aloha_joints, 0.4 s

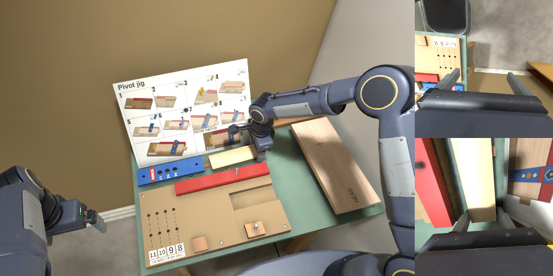R joints -10 59 6 82 -33 50 -53, 530 -69 881, -1 0 -100, 100 0 -1, 60. L joints 19 2 -16 105 -18 62 -28, 317 453 1073, 0 0 -100, 0 100 0, 110. Torso joints 577. Base. Camera 82 178 1673, 57 -10 -82, -23 -97 -4
[0.335, 0.040, -0.283, 1.837, -0.310, 1.079, -0.495, 1.00, -0.181, 1.028, 0.097, 1.436, -0.571, 0.865, -0.920, 0.54, 0.577, 0.000, 0.000, 0.000]

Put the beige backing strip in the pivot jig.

[0.335, 0.041, -0.283, 1.836, -0.310, 1.080, -0.495, 1.00, -0.180, 1.028, 0.098, 1.433, -0.570, 0.868, -0.922, 0.64, 0.577, 0.000, 0.000, 0.000]
